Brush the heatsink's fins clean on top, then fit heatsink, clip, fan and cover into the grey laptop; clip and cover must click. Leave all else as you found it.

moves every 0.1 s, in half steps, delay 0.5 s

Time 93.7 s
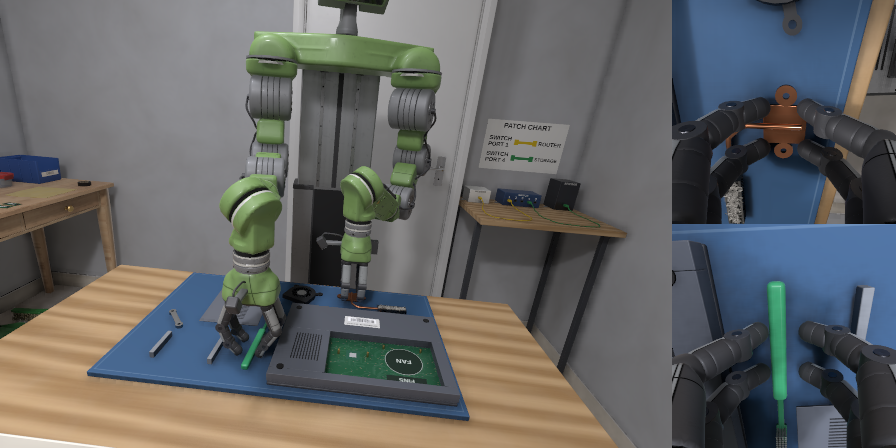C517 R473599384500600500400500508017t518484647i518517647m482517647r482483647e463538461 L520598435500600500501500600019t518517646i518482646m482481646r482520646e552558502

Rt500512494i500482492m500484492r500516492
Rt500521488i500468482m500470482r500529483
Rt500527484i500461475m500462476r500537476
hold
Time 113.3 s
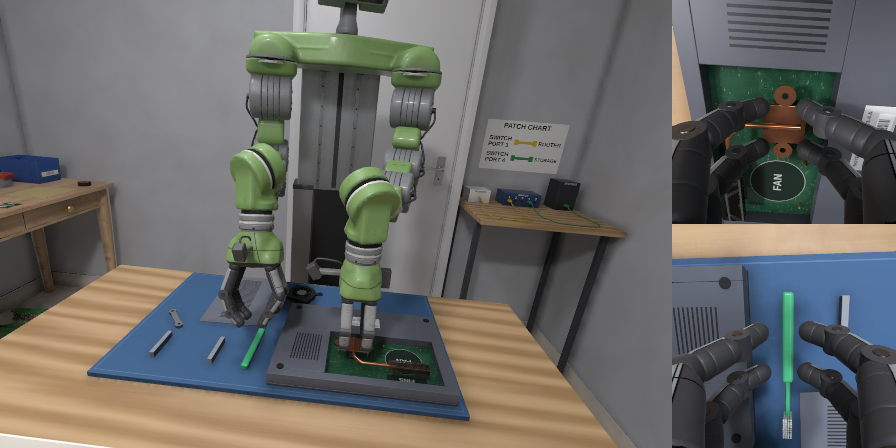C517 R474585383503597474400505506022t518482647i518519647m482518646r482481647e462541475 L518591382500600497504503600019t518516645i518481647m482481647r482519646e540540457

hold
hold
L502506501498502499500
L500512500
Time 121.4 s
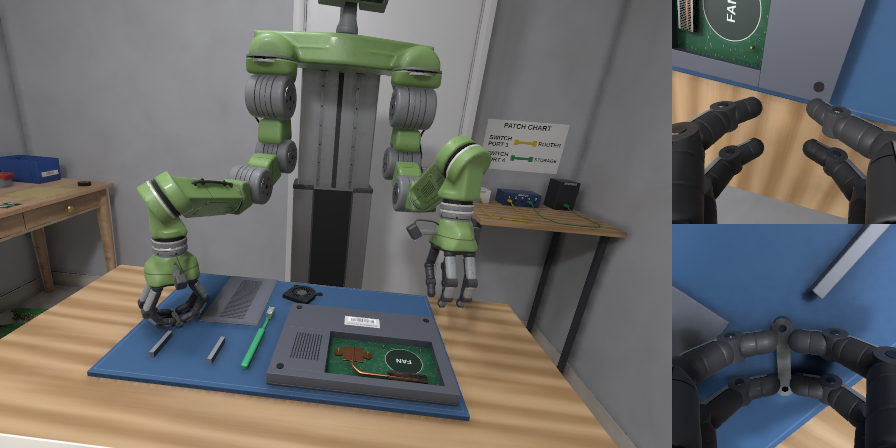C517 R430603402500600500420500440006t518489630i518510631m482512631r482489631e450547477 L562577400501599485489515598033t518524647i518476646m482476646r482524647e558546480

Ri500484490
Ri500484489m500483488
Rr500518487
Rt500510494i500483489m500482488
R501496503t500510493i500483488m500482487r500519486
R501484503i500482488m500481487
R504468501500498500500m500481486
R521452496500492500500t500511493i500481487m500480486r500520485
R545444490500486500500
R576460483500480500500t500511492m500480485r500521484
R601484478500474500500i500480486m500479485
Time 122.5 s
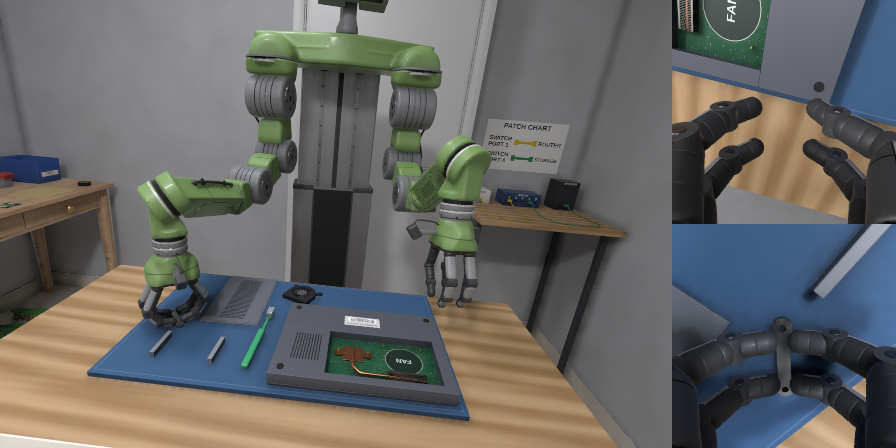C517 R430602402500600500420500440006t518489630i518510631m482512631r482489631e450547477 L562577400501599486489514598033t518524647i518476646m482476646r482524647e558546479

R614496475500468500500t500512492m500478484r500522483
R614498473501468498500e532502474
R614500473501468498500
R614500475501468498500
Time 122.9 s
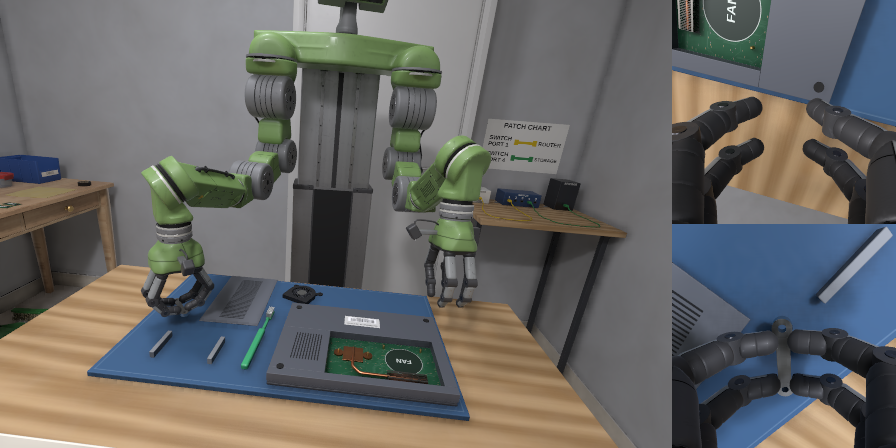C517 R439592400500600500425500433005t518489630i518510631m482512631r482489631e453542475 L562577400501599486489515598033t518524647i518476646m482476646r482524647e558546480

R614498475498468499500
R614498475498468499500
R614498475499468497500
R614498475499468497500
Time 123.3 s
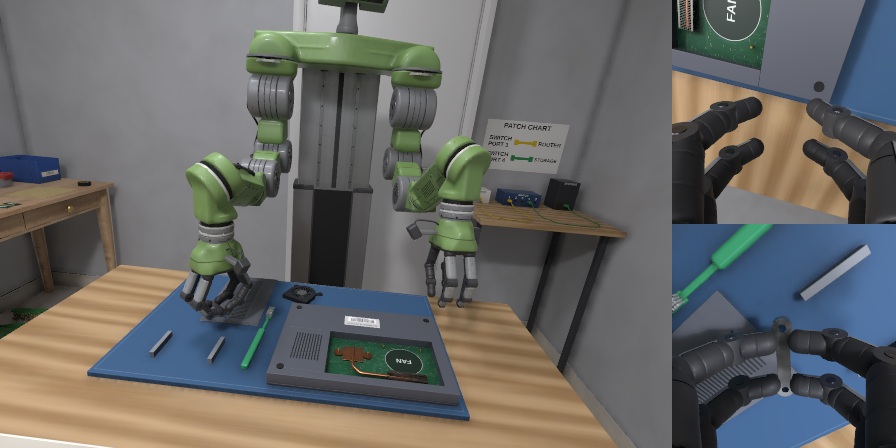C517 R463592395499600500442500418005t518489630i518510631m482512631r482489631e459542471 L562577400501599486489514598033t518524647i518476646m482476646r482524647e558547479

R612498474498468499500
R612498474500468500500e555484453 Le501498498
R607498474501470498500
R595500478499474497500
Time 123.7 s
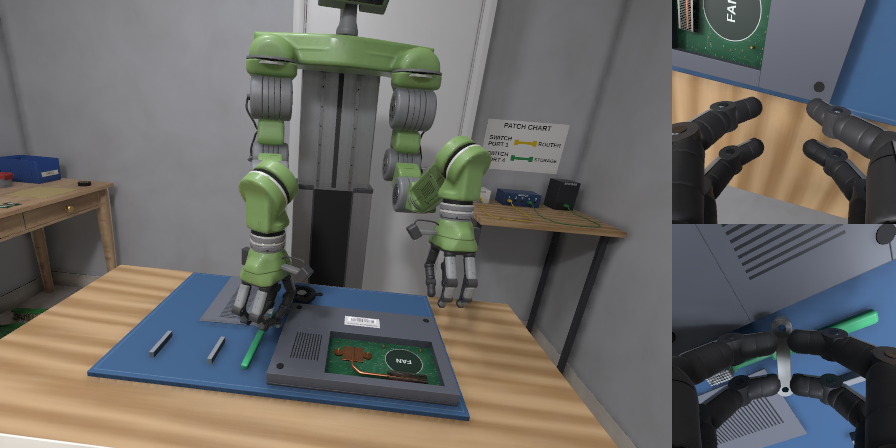C517 R483592390499600500460500408005t518489630i518510631m482512631r482489631e468539463 L562577400501599485489515598033t518524647i518476646m482476646r482524647e558547479

R564510485497482497500
R528522494
R504518500498498499500
hold
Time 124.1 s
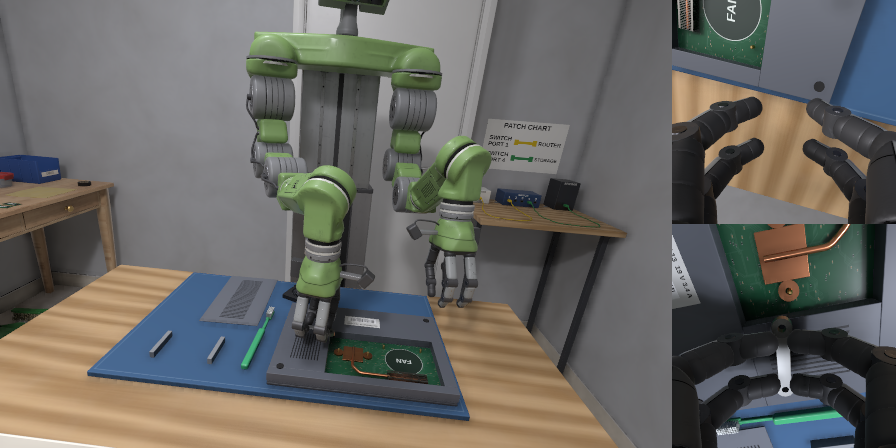C517 R507593384499600501482500402005t518489630i518510631m482512631r482489631e480535454 L562577400501599485489515598033t518524647i518476646m482476646r482524647e558547480

hold
hold
hold
Rt501511493m500478483r500522482
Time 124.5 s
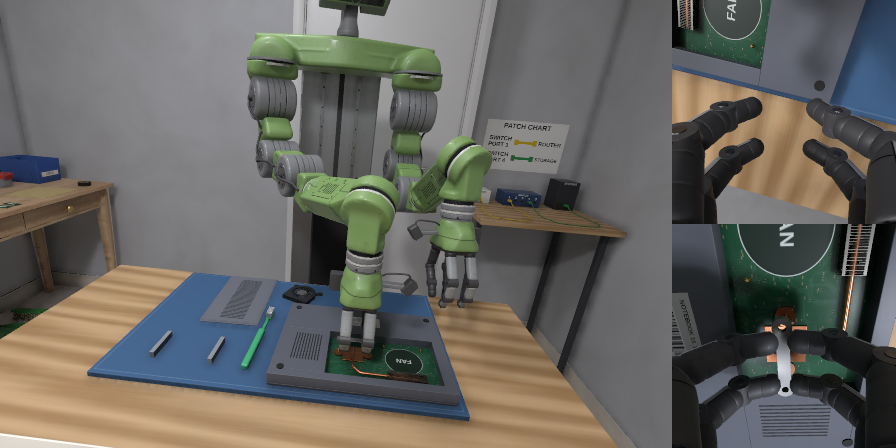C517 R519596381499600500493500400005t518489630i518510631m482512631r482489631e485534451 L562577400501599485489515598033t518524647i518476646m482476646r482524647e558546480

hold
hold
hold
R495506502501502498500
R493512501501504496500
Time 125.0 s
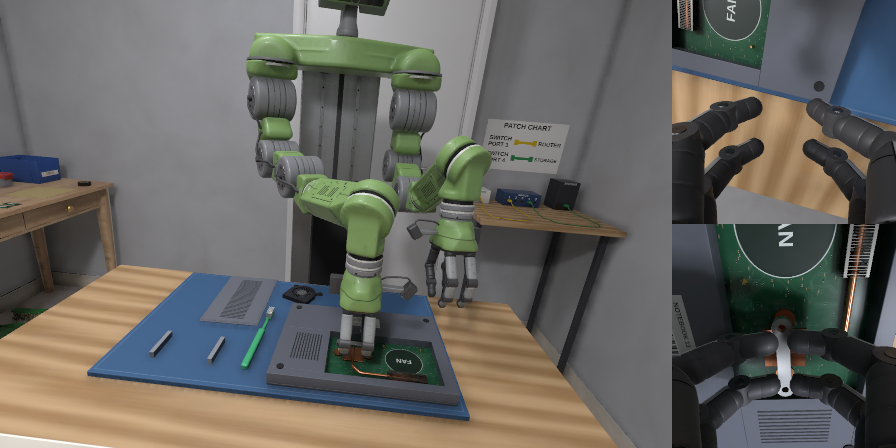C517 R519596381499600500493500400005t518489630i518510631m482512631r482489631e485534451 L562577400501599486489514598033t518524647i518476646m482476646r482524647e558546480

R493516501
R497516501
R497516501
R497516503
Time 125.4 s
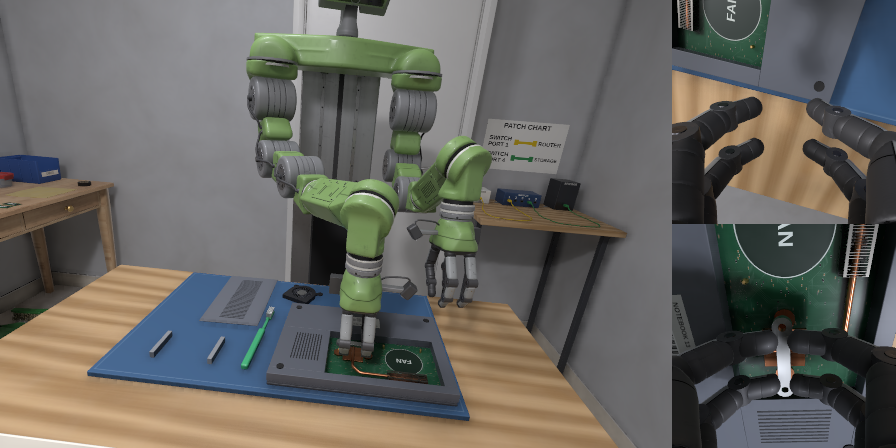C517 R518596381500600500493500400006t519489630i518510631m482511631r482489631e484535451 L562577400501599486489514598033t518524647i518476646m482476646r482524647e558546480

R497520503
R497526503
R496530505
R496534505501500503500t500513492i500480486m500479486r500522485
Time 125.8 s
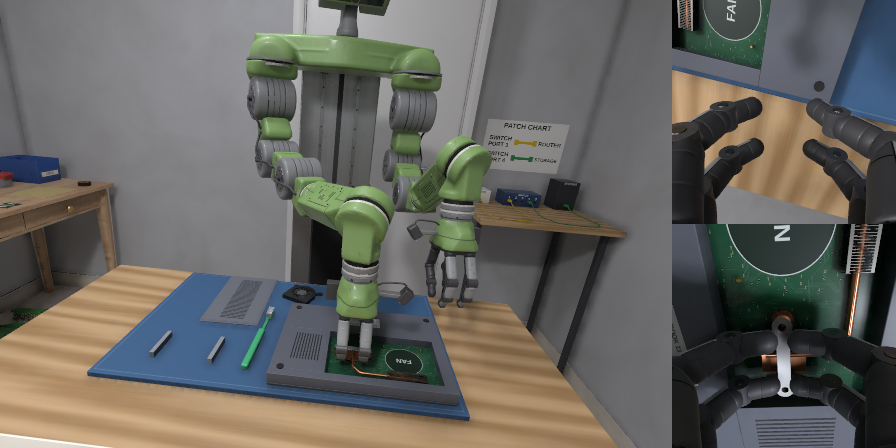C517 R518599381501600500491500400006t519489630i518510631m482512631r482489631e484536451 L562577400501599486489515598033t518524647i518476646m482476646r482524647e558546480

R496534505
hold
hold
R496516505t500507497i500489494m500489494r500512494 Lt500505500i500495500m500494500r500506500
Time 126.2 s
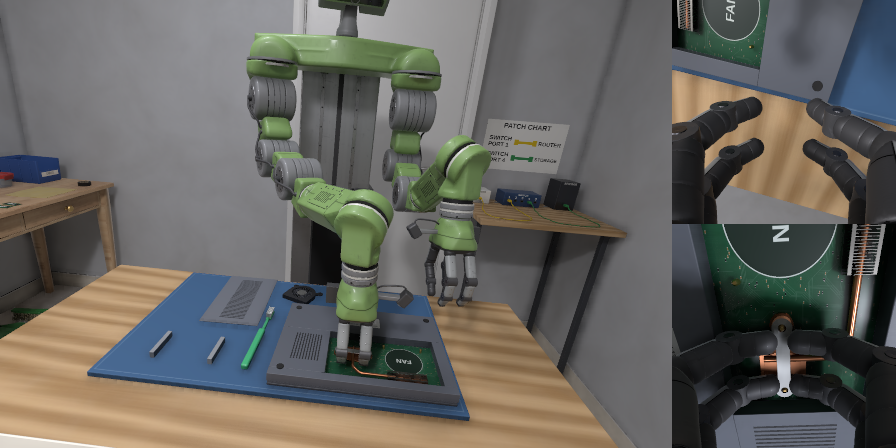C517 R518600381502600499491499400006t519488629i518510630m482511630r482489630e484536451 L562577400501599485489515598033t518524647i518476646m482476646r482524647e558546479

R496502505t500500501i500499500m500499500r500501500 L499502497t500511500i500489500m500489500r500511500
R496500505t500499500i500501500m500501500r500499500 L490502503500508500500t500516500i500484500m500484500r500516500
R496500505t500498500m500502500r500498500 L478500513500518500500t500515500i500485500m500485500r500515500
L457500526499534497500
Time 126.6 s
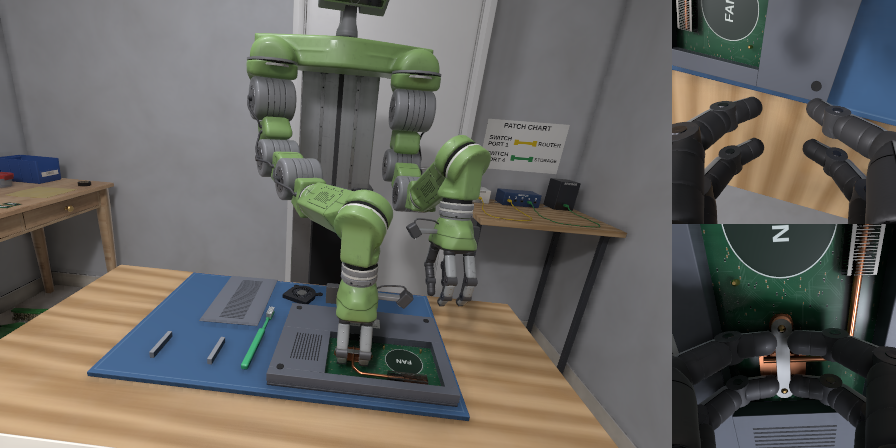C517 R518600381502600499491499400006t519488629i518510629m482511630r482488630e484536451 L562577400501599485489515598033t518524647i518476646m482476646r482524647e558546479

Rm500501500 L442504533498550495500
Rt500501500i500501500 L432508535498560495500e485508531
R499496504t500501500 L428508536500562496500
R499486502 L428508536498562495500
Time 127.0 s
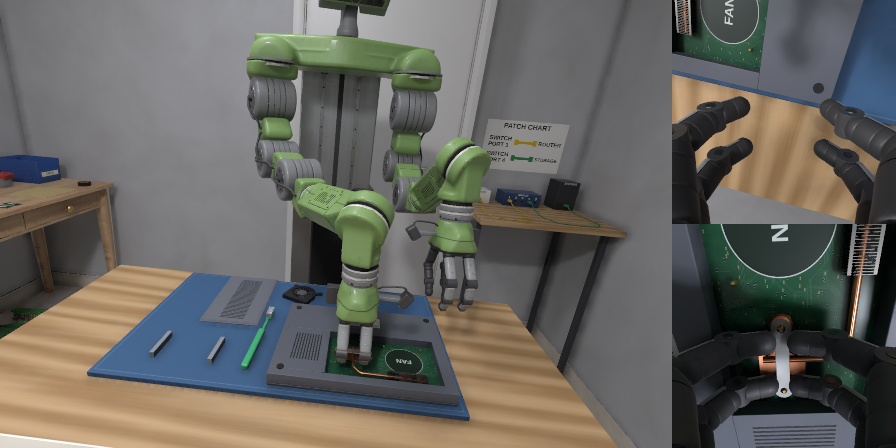C517 R518600381501600500491500400008t518487629i518511629m482512630r482487630e484536451 L559578401500599486497514599066t518541647i518459647m482460647r482540647e558547480

R497472501e498496499 L427510537497562497500
R488450502498502499500i500501500m500501500r500499500e494492504 L427510537497562497500
R474438505496504500500t500499500i500502500e487490510 L427510537497562497500
R446444506489506500500t500499501i500502501r500499500e471504525 L428508536495562496500e494506509
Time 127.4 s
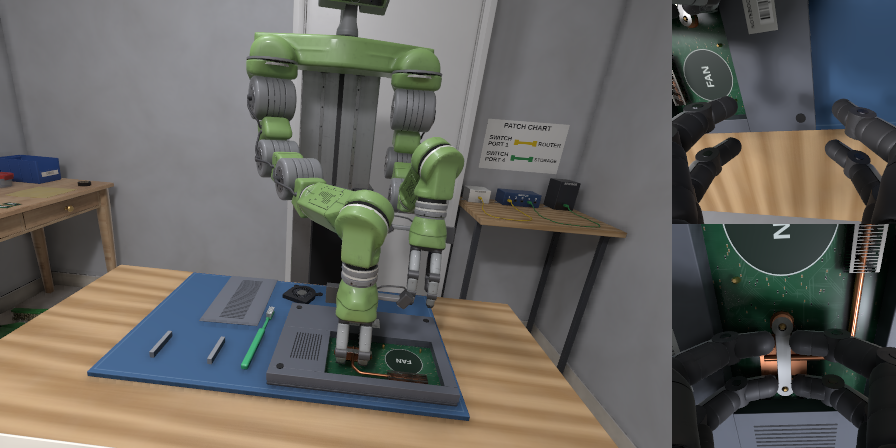C517 R518600381501600500491500400009t519487629i518512629m482513630r482487630e484535451 L545579408497599485539515591071t518544647i518457647m482457646r482543647e554549487

R417462508485508500500e456522540 L427510537495562496500
R399476509482510501500t500499501e450532549 L427508537493562495500e494508509
R392482511482512501500 L427508537493562495500
R393484509482512501500 L428508536493562495500
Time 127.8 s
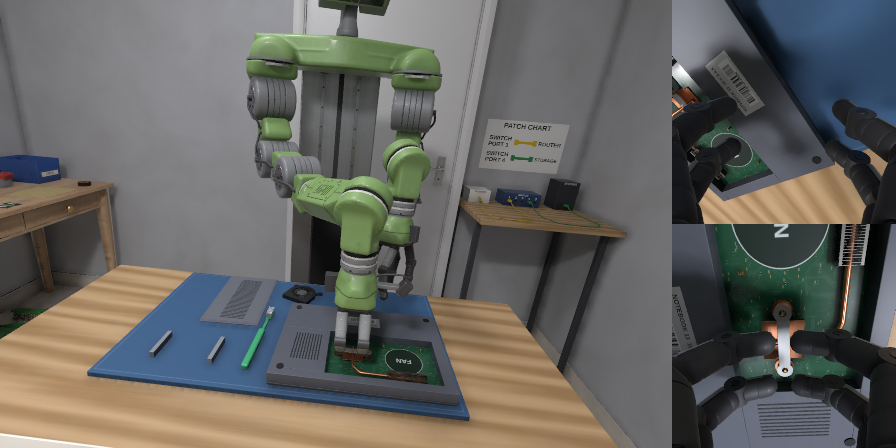C517 R514589381501600497489497401010t519487629i518513630m482514630r482486630e482534453 L530581415493598484575516564071t518544647i518457647m482457646r482543647e552553492

R395484509482512501500 L429510536491562494500
R395484509480512501500 L429510536491562494500
R395484509480512501500 L429510536491562494500
R395482509480512501500 L430508534491560494500
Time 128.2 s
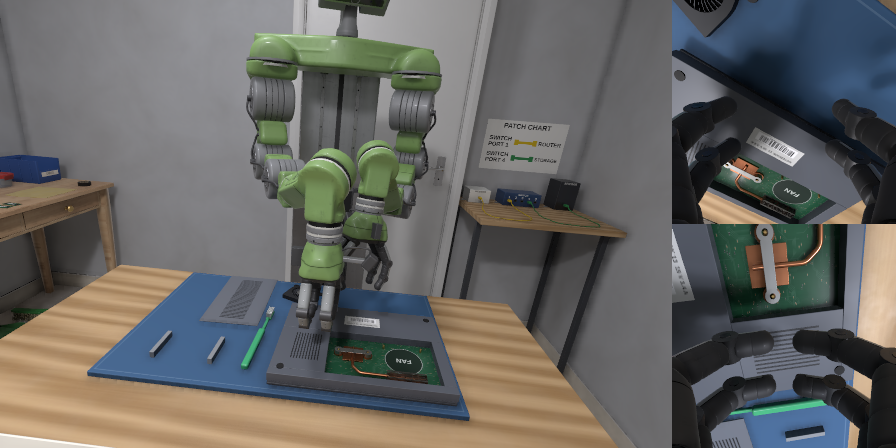C517 R494584382500599484482485403012t519486630i518514630m482514630r482486630e472540462 L515583422490598483596514525071t518544647i518457647m482457646r482543647e550555495

R395484509480510501500 L437508533491554494500
R400484507481510499500 L453506526494542498500
R411486507483510500500 L469504518496528499500
R435488506487508501500 L486502507
